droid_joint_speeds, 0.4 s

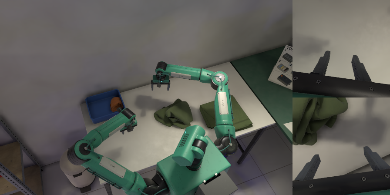R joints 110 32 -108 79 -72 86 -106, 684 -201 175, 0 0 -100, 50 86 0, 99. L joints 135 35 -127 120 -69 66 -114, 498 158 175, 13 2 -99, -7 -100 -3, 49. Torso joints 527. Base. Camera -290 455 1650, 52 -29 -80, -50 -87 -1

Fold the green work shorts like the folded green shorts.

[0.00, -0.01, 0.00, -0.01, 0.00, 0.00, 0.00, 0.10, 0.00, 0.00, 0.00, 0.00, 0.00, 0.00, -0.01, 0.55, 0.000, -0.037, -0.046, -0.409]
